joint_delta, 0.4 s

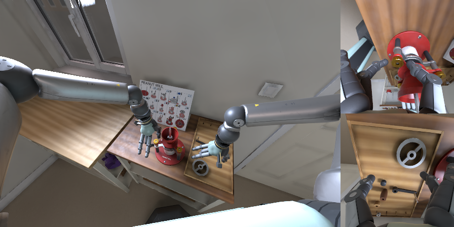R joints 104 58 -125 133 -67 -10 89, 365 -268 96, 0 1 -100, 32 95 1, 104, tips 0 -62 145, 23 102 129, 0 60 147, -23 102 129. L joints 108 18 -123 100 -49 22 -45, 484 27 141, -15 -20 -97, 78 -62 0, 41, tips 0 30 144, 23 -102 129, 0 -28 146, -23 -99 133. Torso joints 831. Base. Camera 136 -12 699, 70 -9 -71, -13 -99 0

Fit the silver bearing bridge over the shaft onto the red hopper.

R453412519514512465593501t500500500i500500500m500500500r500500500 L561526474495463529456494t500496500i500500500m500504499r500496497 T499 B500500500
